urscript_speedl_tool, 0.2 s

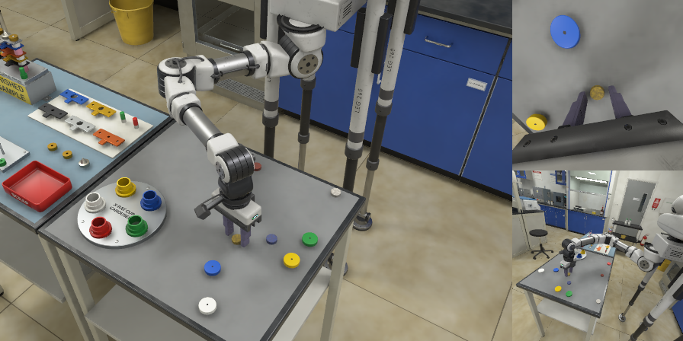R -45 953 790, 0 100 -1, -74 0 68, 40. Base. Camera 972, 0 69 73, 100 0 0

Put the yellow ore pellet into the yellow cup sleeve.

speedl(in_tool([0.000, 0.001, 0.004, 0.00, 0.00, 0.00]), a=5)
rq_move(204)
set_base([0.000, 0.000, 0.00])
